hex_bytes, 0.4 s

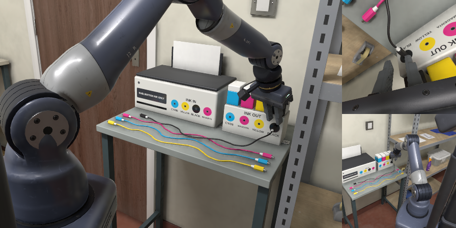R 324 354 863, 33 91 25, -60 0 80, 24. Camera 458, 1 38 93, 100 -3 0

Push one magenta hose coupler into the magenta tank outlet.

8F37B175BA027E7C42C93
